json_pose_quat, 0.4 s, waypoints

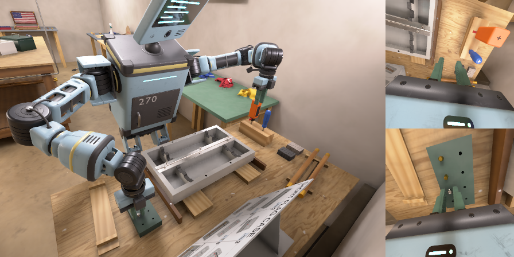R 519 -295 43, 0 0 -100, 1 100 0, 17. L 437 377 273, 0 -1 -100, -1 100 -1, 28. Base. Camera 918 -407 643, -66 53 -54, 59 80 6
{"right": {"position": [0.519, -0.295, 0.043], "rotation": [0.002, 0.004, 1.000, 0.001], "gripper": 0.017}, "left": {"position": [0.437, 0.377, 0.273], "rotation": [0.001, -0.004, 1.000, -0.006], "gripper": 0.028}, "base": [0.000, 0.000, 0.000]}

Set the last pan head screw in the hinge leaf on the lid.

{"right": {"position": [0.519, -0.295, 0.044], "gripper": 0.000}}
